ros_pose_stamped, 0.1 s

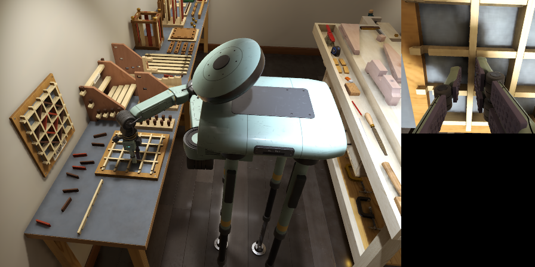R 566 -124 52, 0 0 -100, 3 -100 0, 18. Base. Camera 128 834 1133, 8 -73 -68, -99 -11 -1
pose: {position: {x: 0.5664, y: -0.1242, z: 0.0517}, orientation: {x: 1.000, y: 0.013, z: 0.001, w: 0.001}}
gripper: {position: 0.0177}
base: {forward: 0.0000, left: 0.0000, turn_left: 0.000}

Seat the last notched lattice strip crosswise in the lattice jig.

pose: {position: {x: 0.5833, y: -0.0942, z: 0.0687}, orientation: {x: 0.994, y: 0.113, z: 0.001, w: 0.001}}
base: {forward: 0.0001, left: -0.0001, turn_left: 0.000}
